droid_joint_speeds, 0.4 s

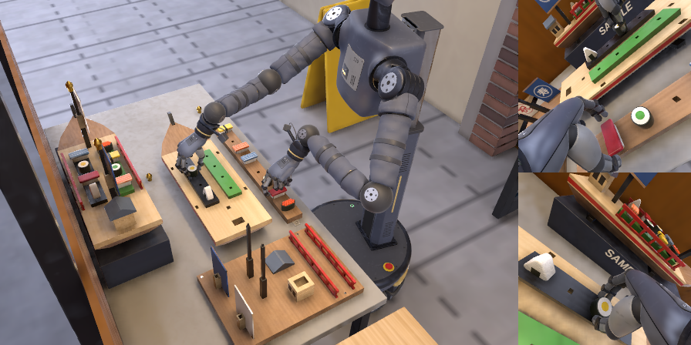R joints 55 -2 -47 57 18 -67 29, 692 23 88, 1 -2 -100, 97 22 1, 29, tips 15 24 124, 24 67 125, 6 68 126, -10 42 56, -22 42 51. L joints 31 40 -66 127 8 -95 81, 422 145 39, 0 0 -100, -97 -22 0, 68, tips 15 -5 124, 24 -88 125, 6 -88 125, -10 -40 66, -21 -39 59. Torso joints 725. Base. Camera 803 1298 1205, -20 -72 -67, -96 28 -1

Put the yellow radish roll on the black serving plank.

[0.00, 0.00, 0.00, 0.01, 0.00, 0.00, 0.00, 0.60, -0.002, -0.027, 0.003, 0.000, 0.019, 0.003, 0.000, 0.021, 0.003, 0.000, 0.000, 0.000, 0.000, 0.000, 0.000, -0.04, 0.00, -0.02, -0.05, -0.05, 0.06, 0.01, 0.30, 0.000, 0.000, 0.000, 0.000, 0.000, 0.000, 0.000, 0.000, 0.000, 0.000, 0.000, 0.000, 0.000, 0.000, 0.000, 0.000, 0.000, 0.000, 0.000]
